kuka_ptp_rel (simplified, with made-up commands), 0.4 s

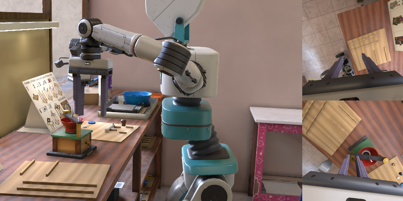R joints 106 5 -96 77 -74 89 -140, 468 27 192, 0 0 -100, 50 -86 0, 24. L joints 148 70 -126 110 -67 102 112, 370 370 273, 0 0 -100, 97 -24 0, 75. Torso joints 321. Base. Camera 170 1712 573, 1 -98 -19, -100 -1 3

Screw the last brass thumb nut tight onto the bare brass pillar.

R: PTP_REL {A1 -0.84, A2 0.09, A3 -0.53, A4 0.48, A5 -0.69, A6 -0.88, A7 0.25}
R: GRIP(10.2)
